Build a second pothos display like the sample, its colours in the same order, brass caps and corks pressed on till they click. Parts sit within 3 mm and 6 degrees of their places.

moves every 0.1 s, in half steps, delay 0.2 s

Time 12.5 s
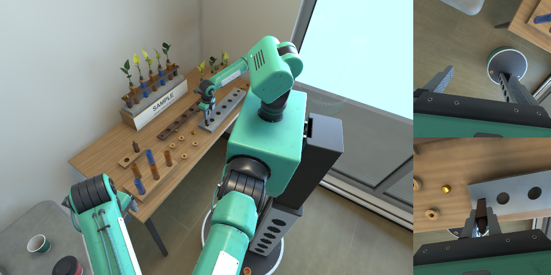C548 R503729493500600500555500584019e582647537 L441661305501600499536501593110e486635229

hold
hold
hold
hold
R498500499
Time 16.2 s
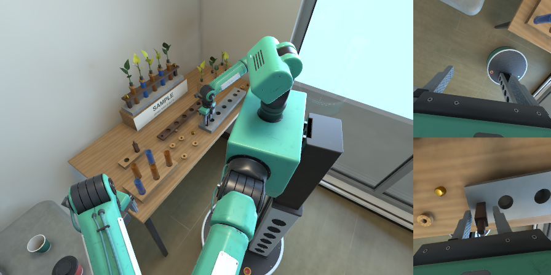C548 R504736493500600500555500584042e579648537 L441661305500600499536500593110e486635229

R503440499
R498430496
R487424491
R464428482
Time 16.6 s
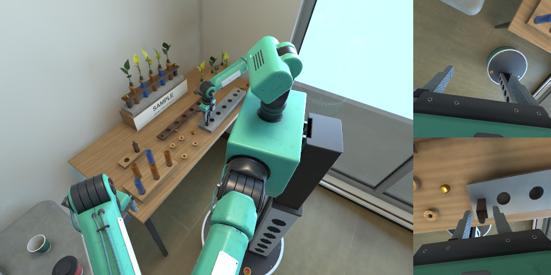C548 R504726493500600500555500584042e582645537 L441661305501600499536500593110e486635229

R435444468
R413464458e385498505
R403482452
R401490451500502500500
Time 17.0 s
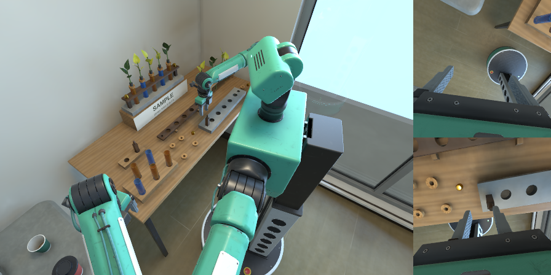C548 R494713488500600500555500584042e568645538 L441661305500600499536501593110e486635229

R402494449
R402496449
R401498451
R401498451
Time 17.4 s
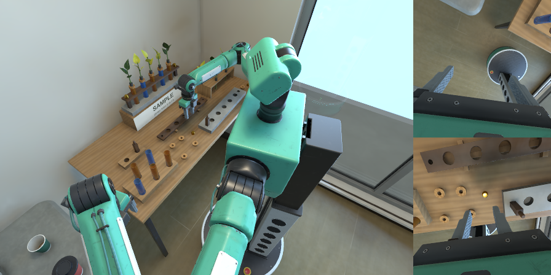C548 R473711477501600500556500583042e542646534 L440661305500600499536501593110e486635229

R401498451
R401496451
R402496453501502503500
R402496453
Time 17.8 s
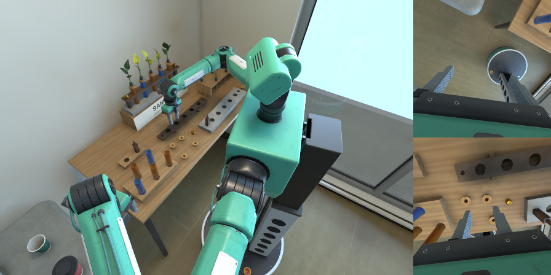C548 R451711466501600500556500583042e520647524 L440661304500600499536501593110e486635229

R402498453e412496437
R402498453
R402498453
R402504453
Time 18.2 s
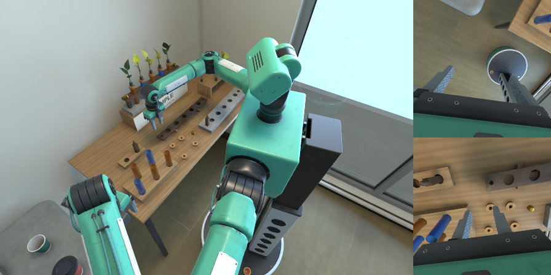C548 R430711455501600500557499582042e501647511 L440661304500600499536501593110e486636229

R407522457
R419542463
R441562474
R465568487501502503500
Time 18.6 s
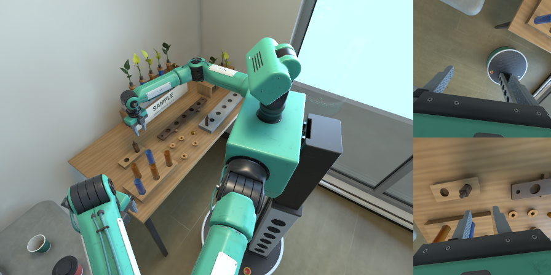C548 R410714445501600500557499582042e487650493 L440661304500600499536501593110e486635229

R485556497
R496538502
hold
R503504502
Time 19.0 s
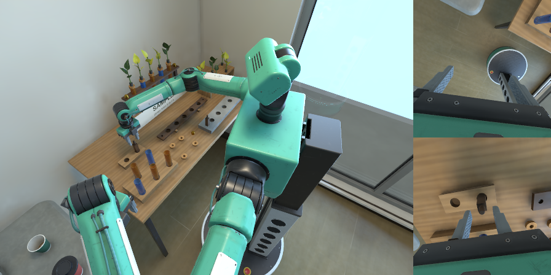C548 R403727441500600500557500582042e483656486 L440661304501600499536500593110e486635229

hold
hold
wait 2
R504498505
hold
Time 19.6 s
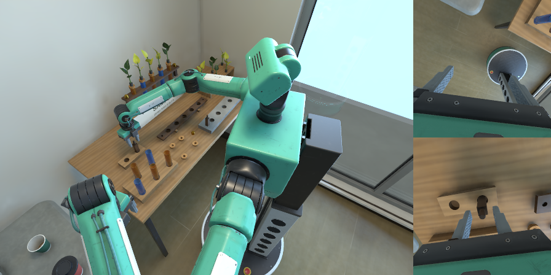C548 R403728441500600500557500582042e484656487 L440661304501600499536500593110e486635229

hold
hold
R504510500
R503522499
R503532499
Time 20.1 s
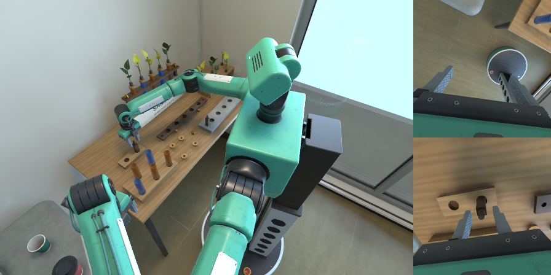C548 R403728442500600500557500582042e484657487 L440661304501600499536500593110e486635229

R502532501
R502528501
R502518501500500500460
R503508499500500500460
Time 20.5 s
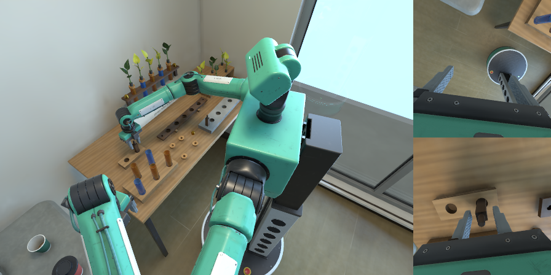C548 R403735442500600500557500582042e484660485 L440661304501600499536500593110e486635229

R503502499500500500471
R504502500
hold
hold
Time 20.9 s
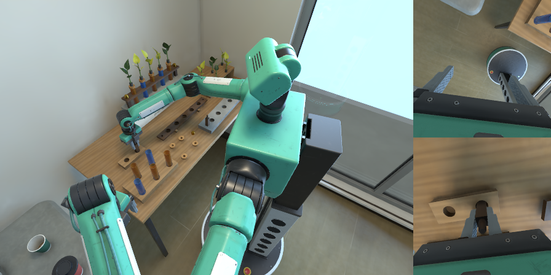C548 R403737442500600501557500582019e483661485 L441661304500600499536500593110e486635229

R503482502
R505460503
R513440509499504502500
R531436522500510500500
R557444548498516499500
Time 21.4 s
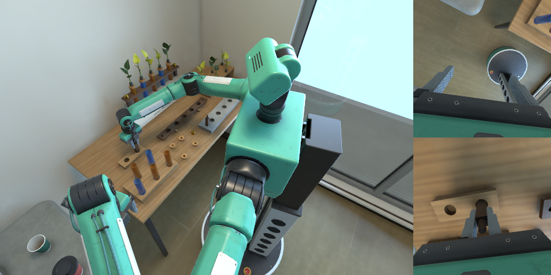C548 R403732442500600500557500582019e484657488 L440661304501600499536500593110e486635229

R583458570498520499500
R598474584498526499500
R605484589498528499500
R607494588498530499500
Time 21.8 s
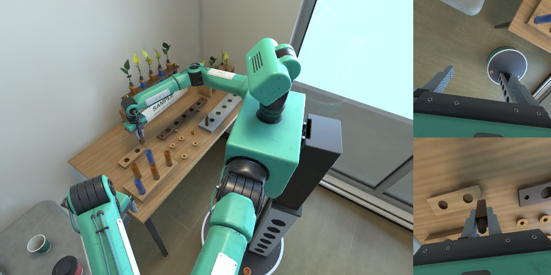C548 R416722453499600500567500574019e497652506 L440661304501600499536500593110e486635229

R607498588500530500500
R607500588501530498500
R606502587499530497500
R606504590498530499500
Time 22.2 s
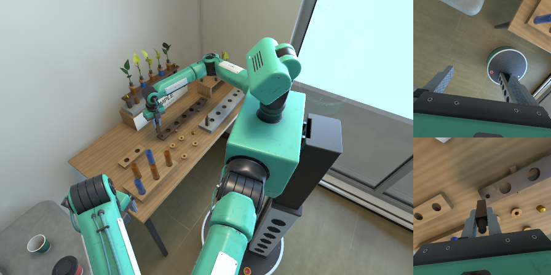C548 R437720472499600500581501558019e518651523 L440661304501600499536500593110e486636229

R606504590498530499500e616488546
R606504590500530500500
R606502587501530498500
R606504587501530498500
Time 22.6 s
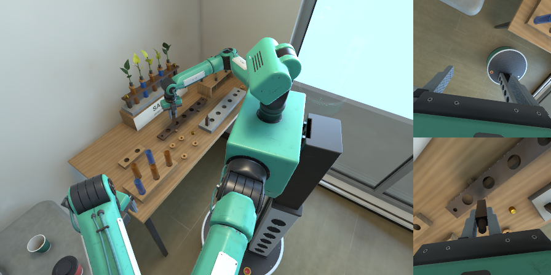C548 R458721491499600500592501539019e544649534 L441661305501600499536500593110e486636229

R603502588500528500500
R605502589500530500500
R606502587498530499500
R606502587498530499500
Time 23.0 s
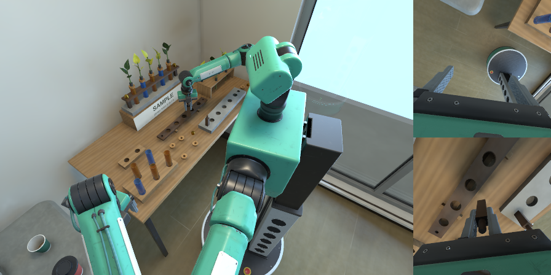C548 R480722510499600500598501519019e570647538 L441661305501600499536500593110e486636229

R604502586500528500500
R604504586500528500500
R604502586500530500500
R604502586501530498500
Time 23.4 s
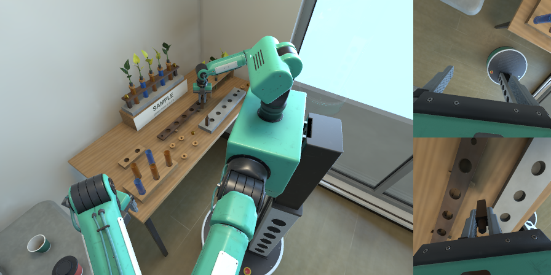C548 R501722528499600500600501497019e594643535 L441661305501600499536500593110e486635229

R604502586501530498500
R604502586500528500500e572484470
R604502586500528500500e563488472
R604502586500530500500e553492472
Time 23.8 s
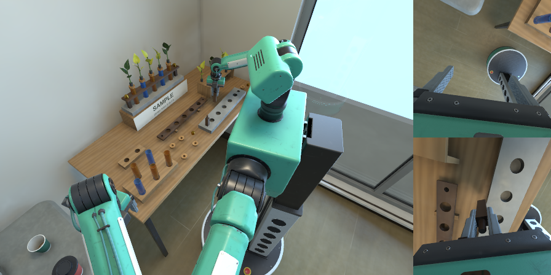C548 R522723547500600499597500475019e611638529 L441661305501600499536501593110e486635229

R604504586500530500500
R605506584501524498500
R602508582503518499500
R590510574502512501500
